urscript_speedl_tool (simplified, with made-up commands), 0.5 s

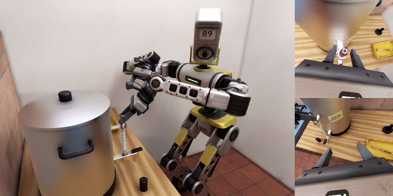R -70 398 1031, -49 67 -56, -75 0 66, 79. L -105 423 768, -70 71 -3, -4 0 100, 44. Base. Camera 702, 0 40 92, 100 0 0

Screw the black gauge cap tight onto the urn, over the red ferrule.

right: speedl(in_tool([0.000, 0.000, 0.000, 0.00, 0.00, 0.00]), a=5)
right: rq_move(73)
left: speedl(in_tool([-0.030, -0.017, -0.083, 0.00, 0.00, 0.00]), a=5)
left: rq_move(153)
set_base([0.000, 0.000, 0.000])
